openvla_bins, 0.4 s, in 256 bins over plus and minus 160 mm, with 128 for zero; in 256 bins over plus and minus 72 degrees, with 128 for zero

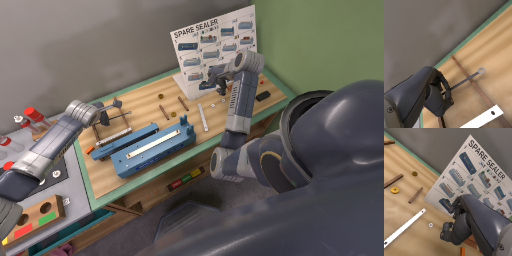R 98 -164 737, 0 50 87, -46 -77 44, 15, tips 17 26 106, 17 68 108, 6 43 74, -10 40 66, -22 39 59. L -364 -32 763, 0 50 87, 43 78 -45, 0, tips 17 -37 105, 19 -52 107, 7 -44 69, -10 -40 61, -21 -40 55. Base. Head -30 60. Camera 682, 0 -50 -87

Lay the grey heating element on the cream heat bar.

128 128 128 128 128 128 39 128 128 128 128 128 128 128 128 128 128 128 128 128 128 128 171 126 74 128 127 127 0 128 128 128 128 128 128 128 128 128 128 127 127 128 128 128 128 128 128 128 128
